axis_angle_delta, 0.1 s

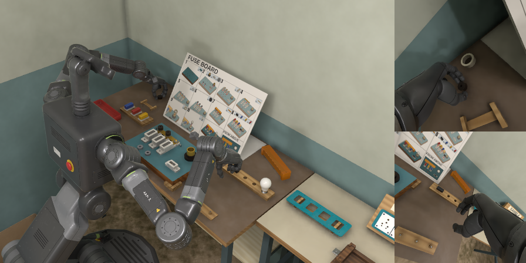R 360 -416 171, 0 0 -100, 100 0 0, 31, tips 15 24 124, 23 69 125, 6 70 125, -10 40 66, -22 39 60. L 631 337 21, 0 0 -100, -100 -1 0, 29, tips 15 -25 124, 24 -68 125, 7 -69 125, -10 -40 66, -21 -39 59. Base. Camera -507 -1193 1272, 53 58 -62, 74 -67 1

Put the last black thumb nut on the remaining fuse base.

right position: 0.0 0.0 0.0; gripper: 3.1; thumb: 0.0 0.0 0.0; middle: 0.0 0.1 0.0; ring: 0.0 0.0 0.0; little: 0.0 0.0 0.0
left position: -0.1 0.0 0.0; rotation: -0.53 -0.44 -0.73 0.3; gripper: 2.2; thumb: 0.0 -0.3 0.0; index: 0.0 0.5 0.0; middle: 0.0 0.4 0.0; ring: 0.0 0.0 0.0; little: 0.0 0.0 -0.1
base: 0.0 0.0 0.0
